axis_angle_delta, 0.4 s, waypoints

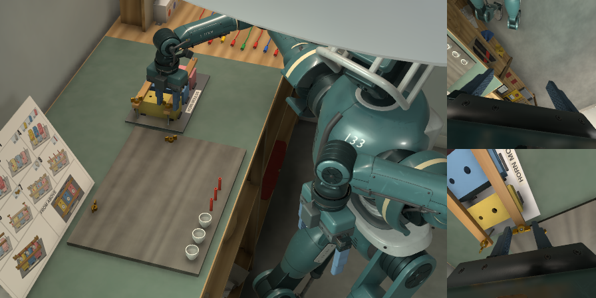R 313 -552 90, 0 0 -100, -60 80 0, 43. L 323 263 345, 0 0 -100, 0 100 0, 110. Base. Camera 879 947 1336, -34 -67 -66, -91 42 4

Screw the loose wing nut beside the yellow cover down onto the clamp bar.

right position: -1.2 -0.7 0.5; rotation: -0.09 -0.19 0.98 0.3
left position: 0.0 0.0 0.0
base: 0.0 0.0 0.0
